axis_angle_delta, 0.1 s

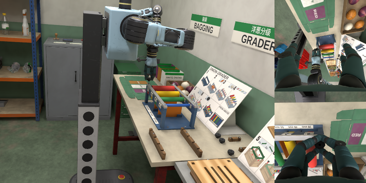R 259 147 176, 0 0 -100, -2 100 0, 0, tips 20 -1 129, 19 5 131, -19 1 128, -19 -5 130. L 334 369 360, -8 -38 -92, 98 -21 0, 112, tips 19 66 131, 19 -66 131, -19 -66 131, -19 66 131. Base. Camera -145 -1250 620, 22 91 -35, 98 -20 10

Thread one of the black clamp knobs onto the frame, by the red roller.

right position: -0.1 0.1 -0.1; rotation: 0.99 -0.05 0.10 0.1; thumb: -0.1 0.9 -0.5; index: 0.0 -2.0 -1.1; middle: 0.0 -1.2 -0.7; ring: 0.0 1.7 -1.0
left position: 0.0 0.0 0.0
base: 0.0 0.0 0.0
